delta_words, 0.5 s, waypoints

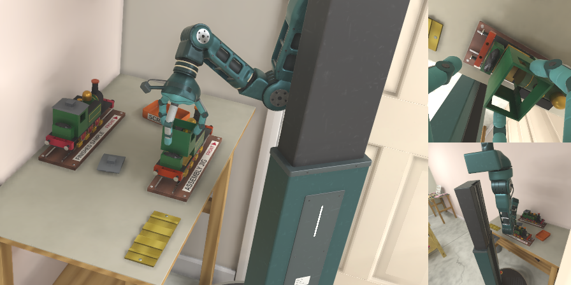R 7 847 1419, -1 100 -1, 32 1 95, 91, tips 0 -59 152, 44 25 153, -45 26 153. Base. Camera 1013, 7 52 85, 99 -12 0

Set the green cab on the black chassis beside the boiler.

R right 1 down 13 close 15i485491498m515491498
